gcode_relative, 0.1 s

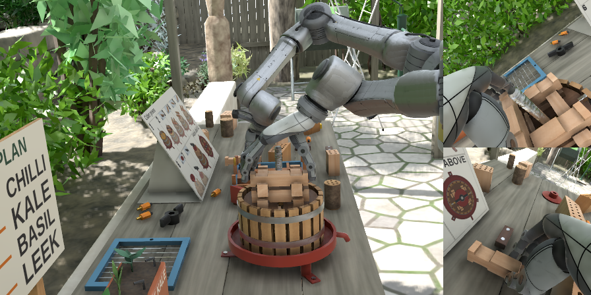R 548 -530 44, 26 -7 -96, -25 -97 0, 16, tips 16 35 134, 25 68 135, 6 67 135, -11 44 62. L 587 88 204, 3 -1 -100, -96 27 -3, 104, tips 8 15 130, 25 -117 133, 6 -120 131, -12 -123 129. Base. Camera 833 1143 602, -11 -95 -29, -99 14 -7

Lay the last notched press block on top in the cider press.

T1 G91 G1 X0.0 Y3.7 Z18.8 A0.0 B0.0 C0.0 S1.2
T1 M100 (index) -0.1 1.1 0.1
T1 M100 (ring) 0.0 1.1 -0.6
T2 M100 (thumb) -0.2 0.5 -1.3
T2 M100 (index) 0.2 -1.6 -0.7
